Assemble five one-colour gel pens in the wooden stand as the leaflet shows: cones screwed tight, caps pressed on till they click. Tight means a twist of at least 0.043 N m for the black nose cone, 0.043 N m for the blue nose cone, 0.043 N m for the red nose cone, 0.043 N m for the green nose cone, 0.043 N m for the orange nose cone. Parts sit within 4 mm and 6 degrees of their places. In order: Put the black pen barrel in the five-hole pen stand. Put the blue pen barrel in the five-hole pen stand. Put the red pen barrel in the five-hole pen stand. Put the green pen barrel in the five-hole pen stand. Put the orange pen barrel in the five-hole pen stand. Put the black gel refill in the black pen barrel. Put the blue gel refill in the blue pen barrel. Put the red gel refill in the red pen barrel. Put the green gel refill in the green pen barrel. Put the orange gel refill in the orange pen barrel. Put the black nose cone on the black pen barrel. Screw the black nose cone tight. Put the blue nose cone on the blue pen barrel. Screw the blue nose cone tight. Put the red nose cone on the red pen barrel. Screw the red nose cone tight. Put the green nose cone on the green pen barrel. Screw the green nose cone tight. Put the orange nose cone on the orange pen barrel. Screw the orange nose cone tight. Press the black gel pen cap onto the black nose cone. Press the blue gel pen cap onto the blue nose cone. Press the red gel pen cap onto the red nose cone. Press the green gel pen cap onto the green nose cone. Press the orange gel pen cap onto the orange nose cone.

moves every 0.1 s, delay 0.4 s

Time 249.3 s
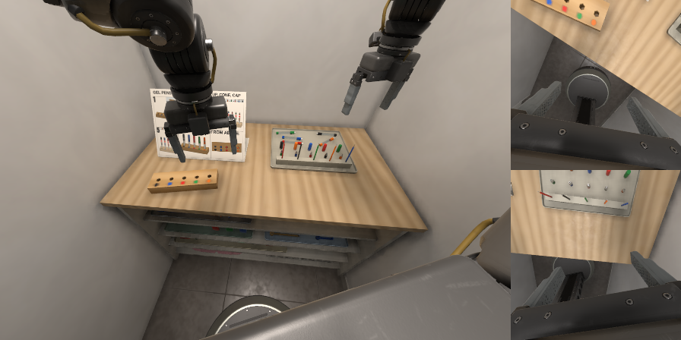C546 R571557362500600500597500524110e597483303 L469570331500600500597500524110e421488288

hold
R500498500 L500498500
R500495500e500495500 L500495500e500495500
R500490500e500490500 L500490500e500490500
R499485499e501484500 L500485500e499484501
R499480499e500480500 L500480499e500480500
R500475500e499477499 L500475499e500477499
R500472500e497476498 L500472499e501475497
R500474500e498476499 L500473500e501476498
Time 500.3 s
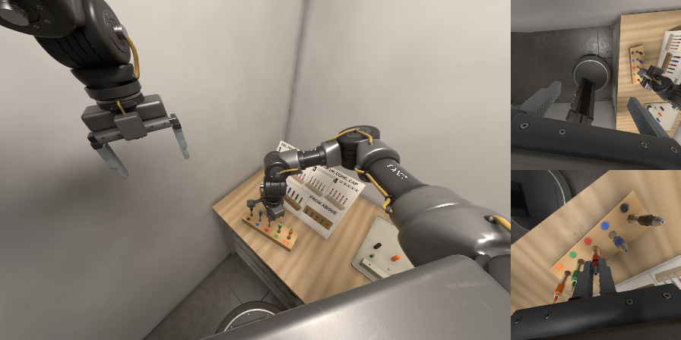C546 R513670343499600500475500597011e569576345 L445565317504600492588500547110e396487278

R500500500500546500500
R500500500500525501500
hold
hold
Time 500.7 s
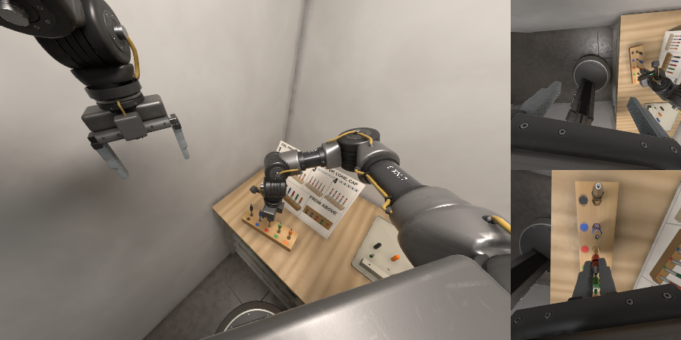C546 R513670343500600501553500585011e568576345 L445565317504600492588500547110e396487278

hold
R499500500500500500508
hold
R500500500
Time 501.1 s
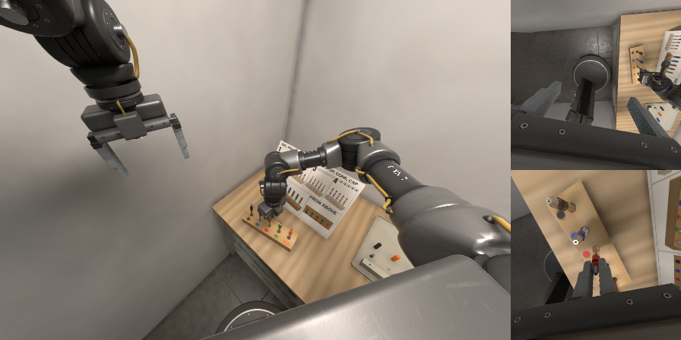C546 R513670343499600501577500564011e569577345 L445565317504600492588500547110e396487278

hold
R500500500500496500500
R500500500500477500500
R500500500500456500500
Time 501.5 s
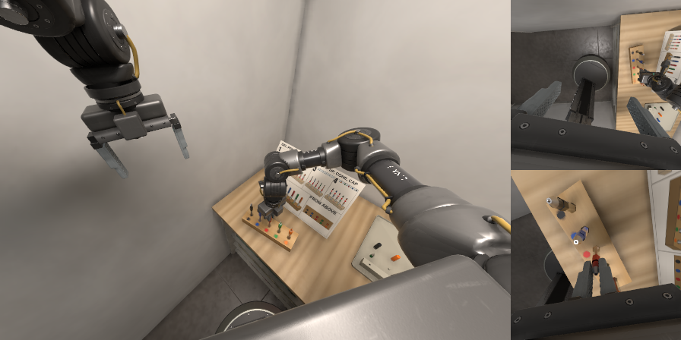C546 R513670343500600501577500564019e568577345 L445565317504600492588500547110e396487278

R500500499500444500500e496488503
R500500499500443500500
R500499500500442500500
R500500500500441500500
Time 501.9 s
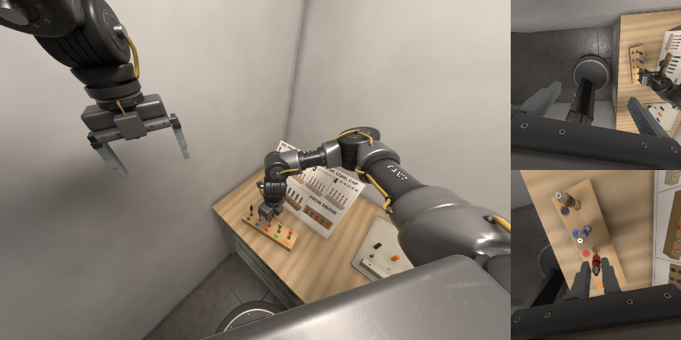C546 R513670343499600500554500584019e568575345 L445565317504600492588500547110e396487278

R500500500500441500500e492487503
R500500499500442500500
R500499499500442500500
R500499499500442500500
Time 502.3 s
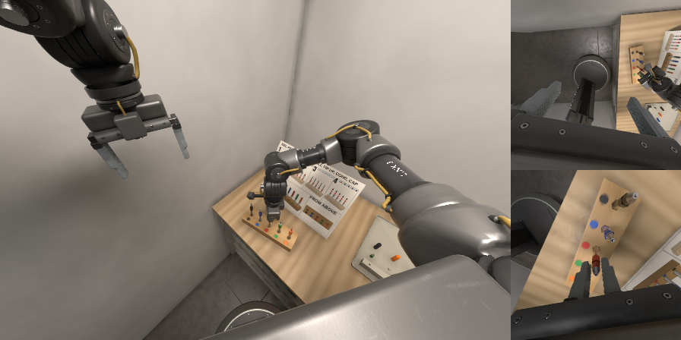C546 R513670343499600500476500597019e566571346 L445565317504600492588500547110e396487278

R500500500500442500500
R500500501500442500500e492487502
R500500500500443500500
R500499500500442500500e495492501
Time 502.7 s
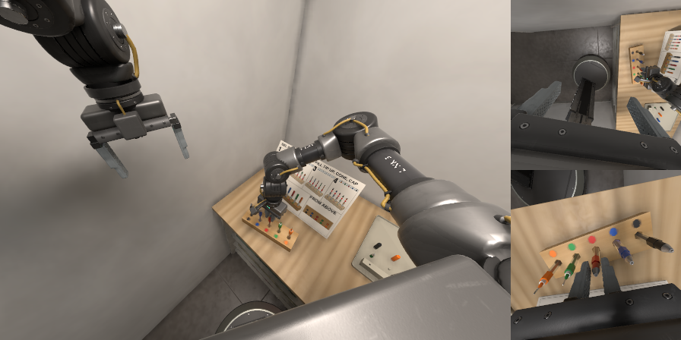C546 R513670343500600499413500548019e564566347 L445565317504600492588500547110e396487278

R500499500500441500500e499498500
R501500500500442500500
R501501500500442500500e502500500
R500500500500442501500
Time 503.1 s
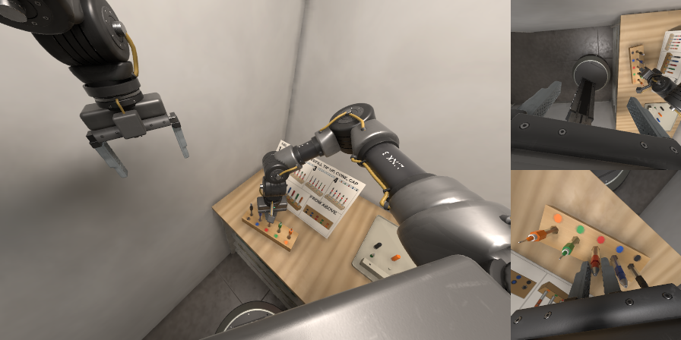C546 R513669343500600499405500470019e560562348 L445564317504600492588500547110e397486278

R500500500500441500500e504501500
R500499500500441500500
R500500499500442500500e502501500
R500500500500442500500e502500500
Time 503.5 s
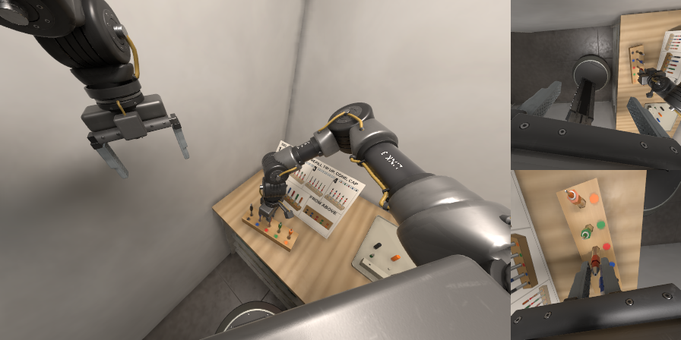C546 R513670343500600500457500410019e560562348 L445565317504600492588500547110e396487278

R500500500500442500500
R500500501500446500500e502501500
R500500500500464500500
hold
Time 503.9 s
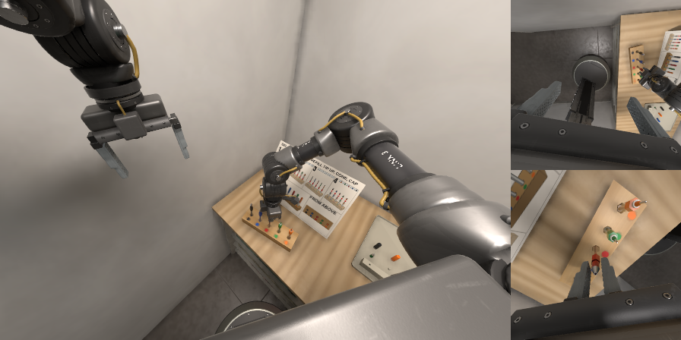C546 R513670343500600500537500407019e561562348 L445565317504600492588500547110e397487278

hold
R500500500500500500489
hold
hold
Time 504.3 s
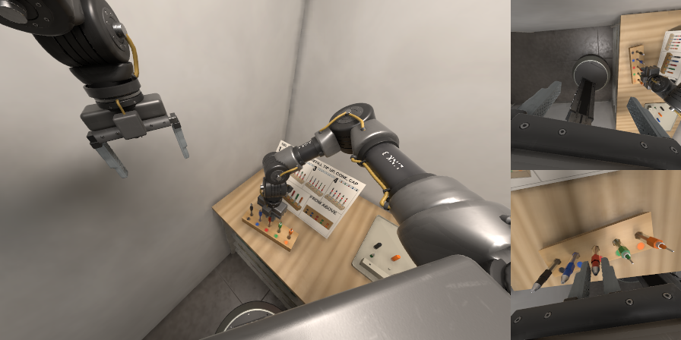C546 R513670343500600501578500438019e561562348 L445564317504600492588500547110e396486278

hold
hold
hold
R500500500500504500500
R500500500500523500500
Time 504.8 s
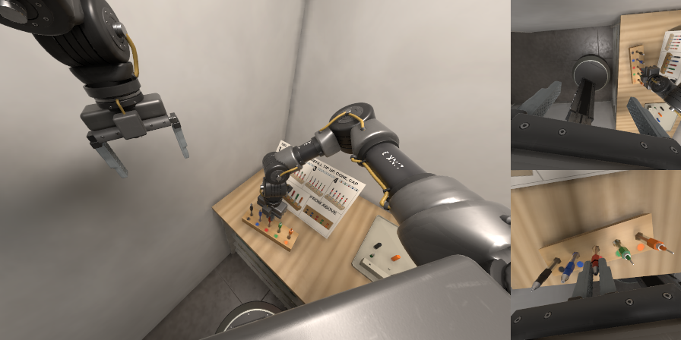C546 R513670343500600501578500438011e561562348 L445565317504600492588500547110e397486278

R500500500500544500500
R500500500500555500500
R500500499500557500500
R500500499500558500500
R500500499500558500500
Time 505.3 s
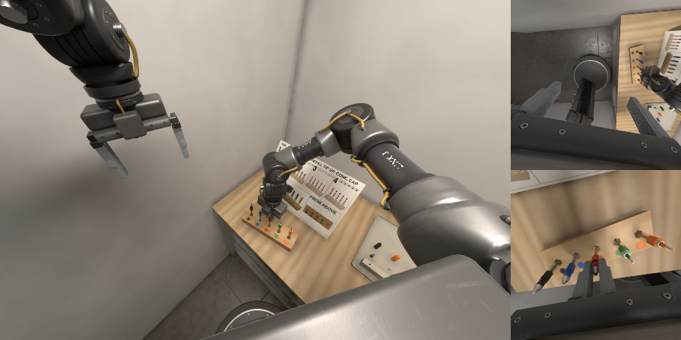C546 R513670343500600500564500423011e562564348 L445565317504600492588500547110e397487278

R500500500500558500500
R500500500500558500500
R500500499500559500500
R500500499500559500500e503510497
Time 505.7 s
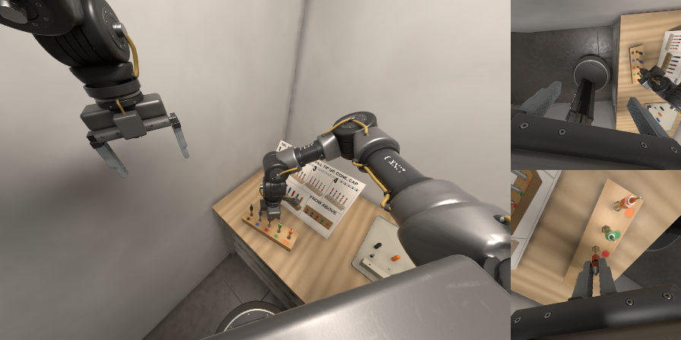C546 R513670343500600500499500400011e564568347 L445565317504600492588500547110e396486278

R500501500500557500500
R499501500500558500500
R500500499500559500500e500501500
R500500499500558500500
